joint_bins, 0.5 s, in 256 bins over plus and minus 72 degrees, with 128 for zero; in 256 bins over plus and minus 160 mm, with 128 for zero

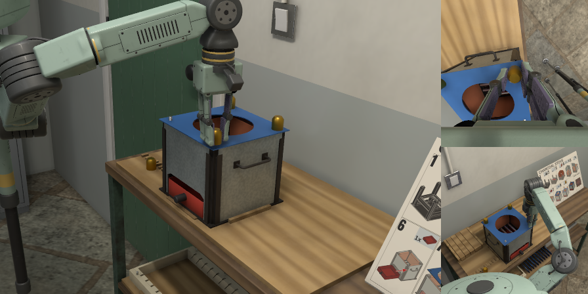R joints 71 120 -77 83 -61 105 83, 696 -194 222, 0 0 -100, -90 -44 -1, 25. Torso joints 605. Base. Camera 691 -1162 600, 1 92 -39, 100 0 4

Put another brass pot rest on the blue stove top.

128 129 127 128 129 127 227 2 127 128 128 128
